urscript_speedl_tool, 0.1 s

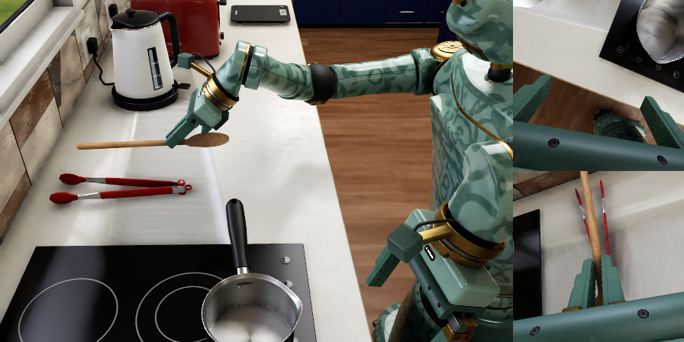R -159 530 811, -70 71 -6, -2 7 100, 9. L 164 476 354, -34 94 -3, -19 -3 98, 110. Camera 654, 0 60 80, 100 -1 0

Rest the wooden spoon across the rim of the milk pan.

speedl(in_tool([-0.048, -0.212, -0.087, 0.55, -0.12, -0.36]), a=5) # right
rq_move(255) # right
speedl(in_tool([0.000, 0.000, 0.000, 0.00, 0.00, 0.00]), a=5) # left
rq_move(0) # left
